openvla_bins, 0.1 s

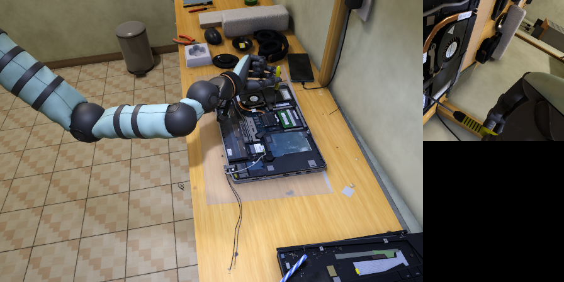R 171 -170 812, 99 -1 15, -11 -70 71, 4, tips 15 36 124, 21 55 125, 5 54 125, -12 43 56, -28 40 51. Base. Camera 610, -8 -68 -73

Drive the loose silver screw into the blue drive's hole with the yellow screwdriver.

128 128 128 126 120 119 0 128 128 128 128 128 128 128 128 128 128 128 128 128 128 128 128 128 128
